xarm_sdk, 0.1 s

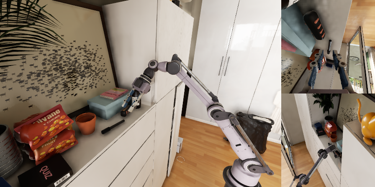R 563 -235 82, 60 22 -77, -60 76 -26, 30. Camera 632 328 375, -21 -90 -37, -97 23 0
arm.set_servo_cartesian([562.9, -234.6, 81.8, -161.6, 36.1, -130.6])
arm.set_gripper_position(239)

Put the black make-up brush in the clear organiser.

arm.set_servo_cartesian([580.2, -226.6, 62.8, -169.9, 42.0, -136.3])
